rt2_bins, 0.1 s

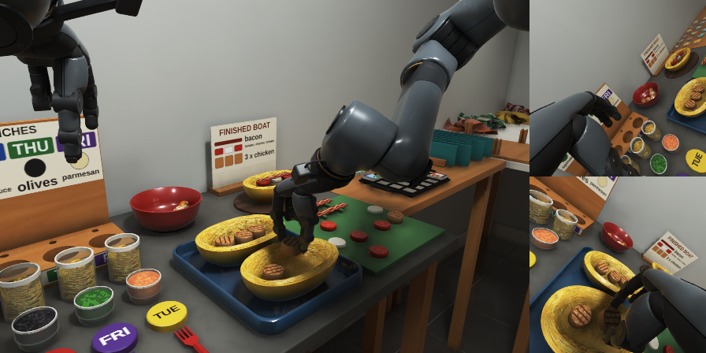R 390 51 96, 2 -1 -100, 97 -23 3, 18, tips 17 22 124, 25 67 125, 6 45 64, -14 43 56. L 480 336 299, 16 -8 -98, -86 47 -17, 75, tips 17 -1 124, 28 -93 125, 6 -92 125, -13 -40 66. Base. Camera 15 506 392, 66 -68 -31, -72 -70 1

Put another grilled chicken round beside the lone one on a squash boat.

0 128 128 121 128 128 128 249 128 128 128 128 128 128 128 128 128 128 128 128 128 128 128 128 128 128 56 128 128 128 128 128 128 128 128 128 128 128 128 128 128 128
